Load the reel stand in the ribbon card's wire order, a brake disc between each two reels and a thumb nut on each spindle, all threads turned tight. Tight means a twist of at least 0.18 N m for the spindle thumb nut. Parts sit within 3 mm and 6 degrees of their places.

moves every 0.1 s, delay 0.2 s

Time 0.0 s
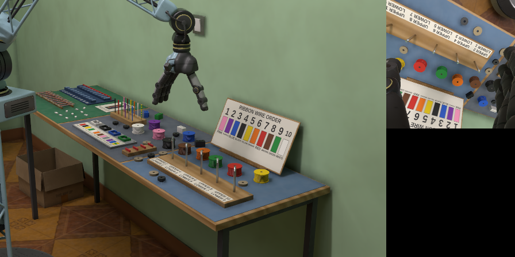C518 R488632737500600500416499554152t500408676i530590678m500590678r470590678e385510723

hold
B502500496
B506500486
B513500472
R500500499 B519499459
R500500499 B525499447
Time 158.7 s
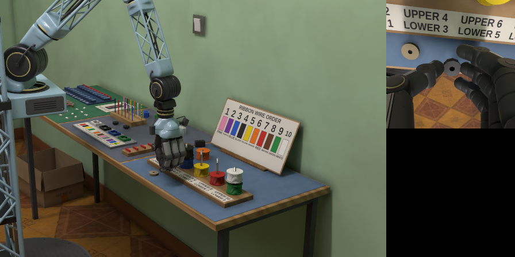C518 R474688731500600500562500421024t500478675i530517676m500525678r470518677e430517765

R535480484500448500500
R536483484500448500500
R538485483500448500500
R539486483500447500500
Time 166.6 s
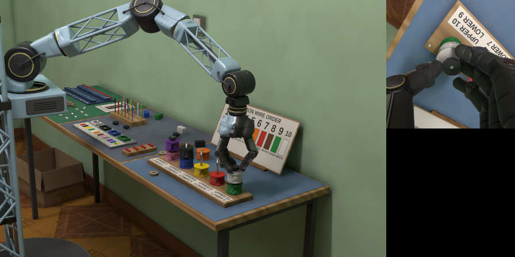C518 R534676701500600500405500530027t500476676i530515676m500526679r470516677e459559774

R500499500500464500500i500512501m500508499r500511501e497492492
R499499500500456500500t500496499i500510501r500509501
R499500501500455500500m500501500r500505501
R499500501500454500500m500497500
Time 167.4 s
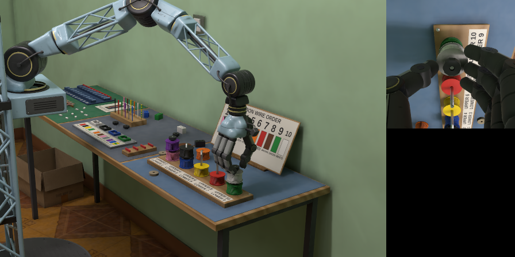C518 R534676701500600500415500447040t500469675i530529678m500532678r470528678e456553766

R499499499500453500500
R500499500500452500500
R499499500500453500500e494494486
R499500500500453500500
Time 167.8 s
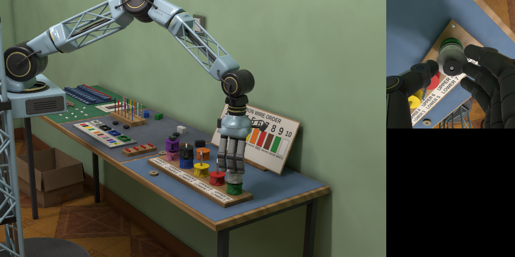C518 R534676701500600500466500406038t500469675i530529678m500530678r470529678e453549760

R499500500500453500500
R499499499500452500500
R500499500500452500500
R500500500500451500500
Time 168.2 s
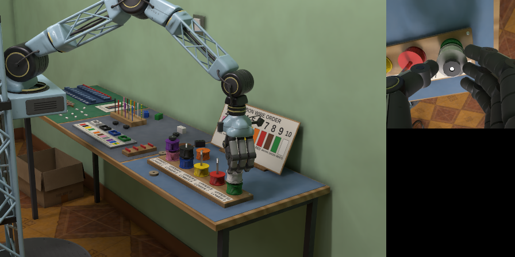C518 R534676701500600500542500409038t500469675i530529678m500530678r470529678e450546754

R500500500500451500500
R500499499500451500500
R500499500500451500500
R500499499500451500500
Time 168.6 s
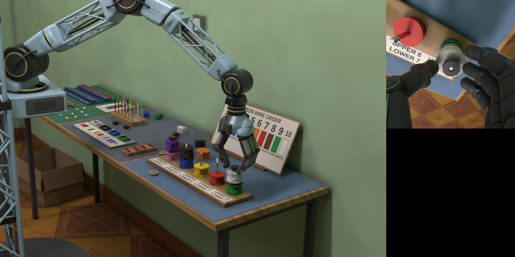C518 R534676701500600500588500452038t500469675i530529678m500530678r470529678e447544746

R499500500500451500500
R500500500500450500500
R500500500500450500500
R500500499500451500500
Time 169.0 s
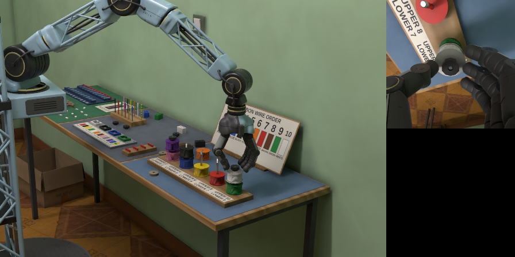C518 R534676700500600500595500530038t500469675i530529678m500530678r470529678e444543738

R500500499500451500500
R500500500500451500500
R500500500499451500500
R500500500499451500500
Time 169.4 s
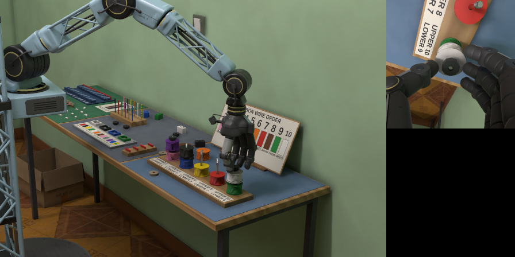C518 R534676700500600500551500586038t500469675i530529678m500530678r470529678e441544730

R500500501500451500500
R500500500500452500500
R500500499500453500500
R500500500500468500500
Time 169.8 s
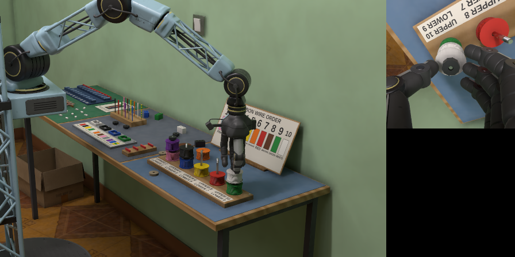C518 R534676700500600500482500598038t500469675i530529678m500530678r470529678e438545723

R500500501500487500500
R500499501
hold
Rm500499500r500499500
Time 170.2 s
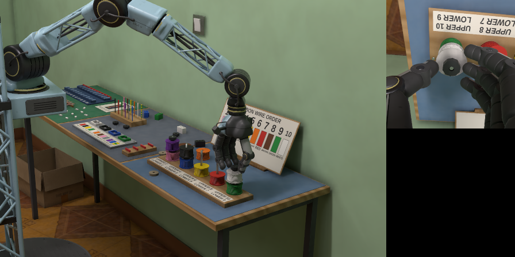C518 R534676700500600500440500580038t500469675i530529678m500530678r470529678e436547718

R501501500t500503500i500496500m500495500r500496500
R502502501t500507500i500493500m500492500r500492500
R502502501t500510500i500491500m500495500r500495500
Rt500504500i500496500m500495500r500495500
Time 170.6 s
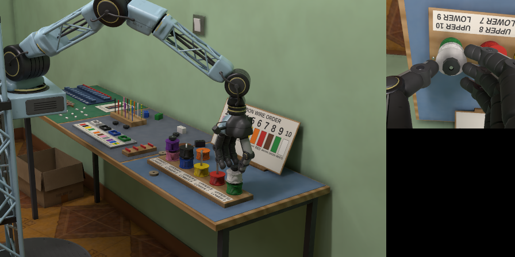C518 R534676700500600500440500580037t500469675i530529678m500529678r470529678e436547718

Rt500504500i500496500m500500499r500496500
R500500500500502500500i500499500m500497499r500499500
R500500499500516500500t500513495i500494498m500491497r500494498
R500499499500535500500t500523490i500489496m500485495r500489496
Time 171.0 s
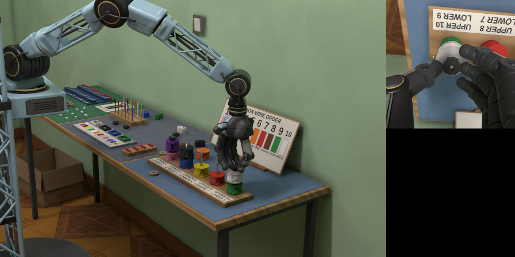C518 R535677701500600500440500580026t500476675i530521678m500525679r470522678e436547718

R500499499500546500500t500524489i500489496m500484495r500488496
R499499500500549500500t500522491i500492497m500482495
R499499501500550500500t500519492i500496499
R499499501500550500500t500515494i500500501m500482495r500500501
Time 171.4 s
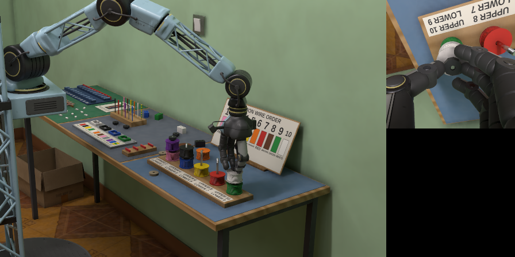C518 R535677700500600500469500595022t500480674i530514675m500525678r470514676e438546722

R499499502500550500500t500512495i500502501m500485496r500502501
R499499502500550500500t500510497i500504502m500486497r500504502
R500499502500550500500t500508497i500504502m500488497r500504501
R500499502500550500500t500506498i500504502m500489498r500505502
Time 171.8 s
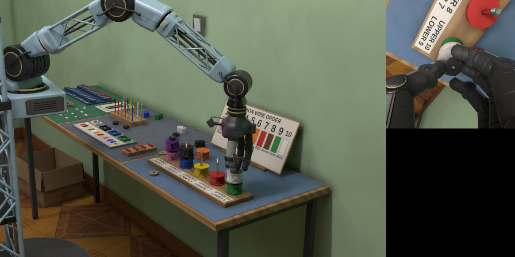C518 R534677699500600500548500588022t500481674i530509674m500526679r470510675e441545729

R500500502500550500500t500506498i500504501m500490497r500504501
R499500501500549500500t500505498r500503501
R499500502500549500500
R500500502500550500500t500506498
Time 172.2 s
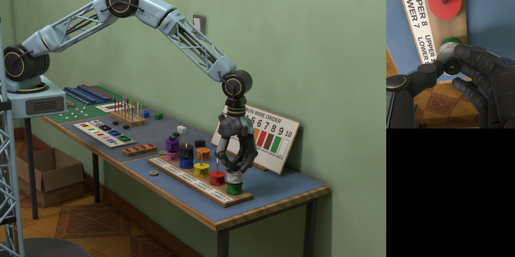C518 R533677699500600501594500533023t500479675i530514676m500525679r470515676e444544737

R500500502500550500500t500508497
R500500502500550500500t500509497i500499500m500490497r500499500
R500500502500549501500
R500500502500548501500t500510497i500498500m500489497
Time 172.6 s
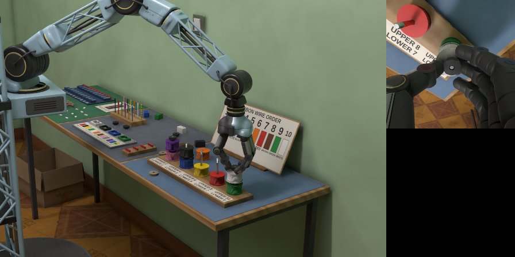C518 R533677700500600500593500463023t500478675i530516676m500524679r470516677e447544745

R500500502500548500500
R500500502500548500500t500509497
R501500502500548500500t500508497m500490497
R501500501500547500500t500506498i500501500r500501500
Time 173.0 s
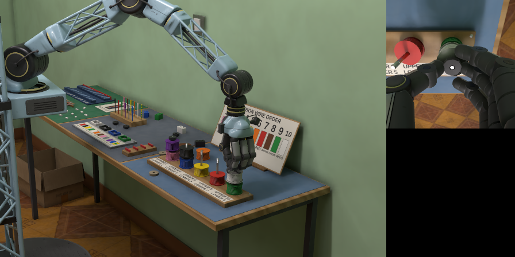C518 R533677701500600500546500411023t500479675i530514676m500525679r470515677e450546753

R501500501500547500500t500505498i500502500m500491497
R501501501500548500500m500491498
R501501501500547500500t500505499
R501501501500546500500t500506498m500489497
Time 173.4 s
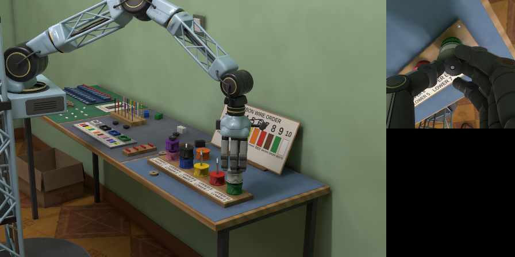C518 R533677701500600500478500402023t500479675i530514676m500525679r470515677e453548760

R501501501500546500500t500507498i500499500
R501501501501546500500
R501501500501546500500m500490497
R501501500500546500500t500506498
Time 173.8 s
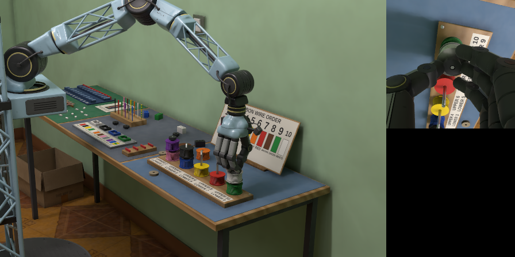C518 R534677701500600500421500438023t500479676i530515676m500525679r470516677e455552767

R500501501500545501500i500501500e507514515
R500501500500545500500t500505498m500491498
R500501500500532500500m500490497
R500501501500515500500t500506498m500491498
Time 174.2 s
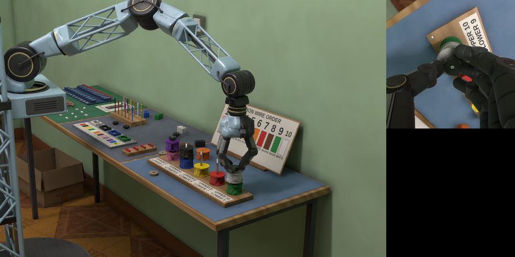C518 R534676701500600500400500500023t500478676i530515676m500525679r470516677e458557772

R500501501
Rt500508497i500499500m500490497r500499500
Rt500507498m500491498
Rt500503499m500496499r500499500
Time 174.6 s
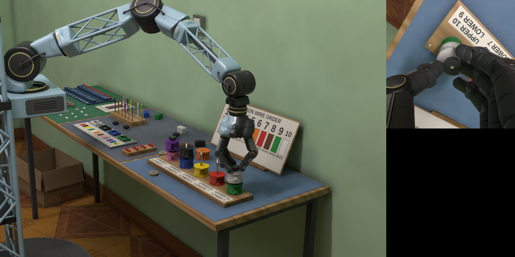C518 R535676701500600500405500530023t500478676i530516676m500525679r470516677e459559774

Rt500499500i500501500m500501500r500501500
hold
Rt500499500i500502500m500501500r500502500
Rt500499500i500502500m500501500r500502500
Rt500498500i500503500m500502500r500503500
R499501500500487500500t500494500i500508501m500506500r500508501
R499500500500470500500t500491500i500511501m500509500r500511501
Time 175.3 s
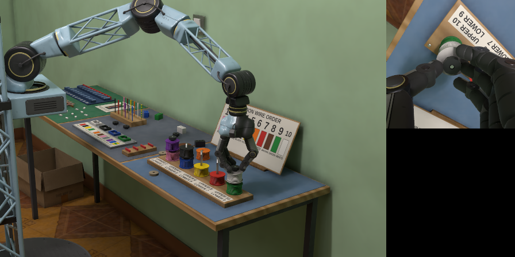C518 R535677701500600500404500529026t500476676i530516676m500526679r470516677e459559774

R499499499500459500500t500493500m500510500
R498499499500455500500t500496500i500506501m500508500r500506501
R499499500500454500500t500499500m500500499
R499499500500454499500m500496500
